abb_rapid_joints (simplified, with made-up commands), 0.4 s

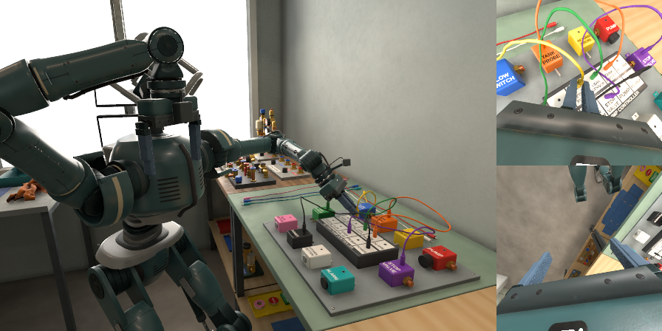R joints 156 45 -110 107 -38 105 -119, 300 -189 367, 0 0 -100, 0 100 0, 110. L joints 76 79 -79 121 50 -60 -123, 512 352 100, 71 5 -71, 7 -100 0, 10. Torso joints 295. Base. Camera 750 -601 519, -54 80 -27, 83 55 -3
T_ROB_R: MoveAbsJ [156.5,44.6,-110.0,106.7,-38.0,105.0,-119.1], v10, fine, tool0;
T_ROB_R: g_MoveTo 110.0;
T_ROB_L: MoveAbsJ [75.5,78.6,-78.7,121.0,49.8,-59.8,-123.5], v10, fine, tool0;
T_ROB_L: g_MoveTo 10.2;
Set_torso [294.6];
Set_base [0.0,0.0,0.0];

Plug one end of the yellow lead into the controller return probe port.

T_ROB_R: MoveAbsJ [156.4,44.5,-110.0,106.6,-38.0,105.0,-119.2], v10, fine, tool0;
T_ROB_L: MoveAbsJ [73.4,78.2,-79.7,120.6,46.8,-57.9,-121.7], v50, fine, tool0;
T_ROB_L: g_MoveTo 0.2;
Set_base [-0.2,0.0,0.0];
